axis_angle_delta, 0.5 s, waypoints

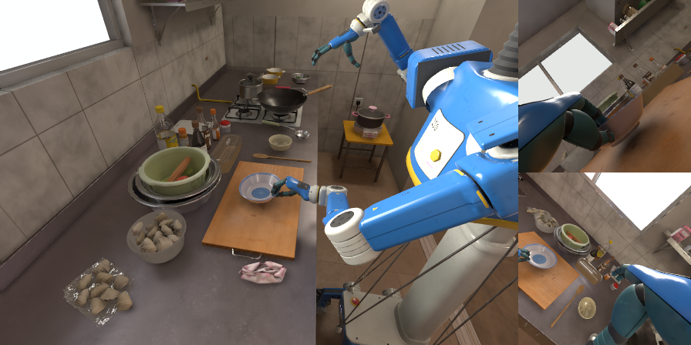R 365 -448 459, 0 0 -100, 100 0 0, 96, tips 15 -37 107, 21 130 107, 4 130 108. L 532 -105 79, 72 -12 -69, -68 12 -73, 0, tips 14 -41 124, 21 -52 125, 3 -54 125. Base. Camera 460 636 734, 15 -79 -60, -98 -19 0

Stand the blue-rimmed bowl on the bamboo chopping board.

right position: 0.0 0.0 0.0; thumb: 0.0 0.0 0.0; index: 0.0 0.0 0.1; middle: 0.0 0.0 0.0
left position: -0.1 -0.1 -1.4; rotation: 0.15 0.98 -0.12 2.6; thumb: 0.8 -3.6 -2.0; index: -0.3 2.8 -1.6; middle: 0.2 1.1 -0.7
base: 0.0 0.0 0.0
